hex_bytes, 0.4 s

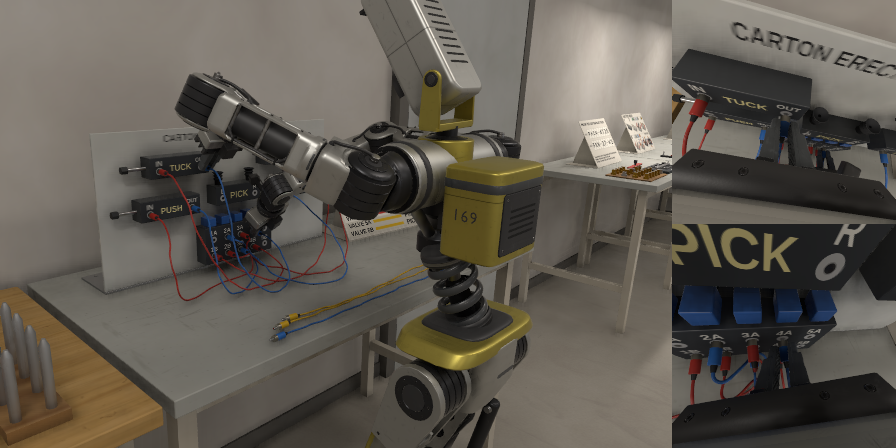R -206 424 1453, -34 68 65, 64 -34 69, 13. L -311 229 1343, -51 71 49, 70 0 72, 12. Base. Camera 526, 1 27 96, 100 -2 0

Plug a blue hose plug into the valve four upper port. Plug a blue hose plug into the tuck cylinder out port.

84680383F800800800FFF8437FD84B800800800FF3800800800
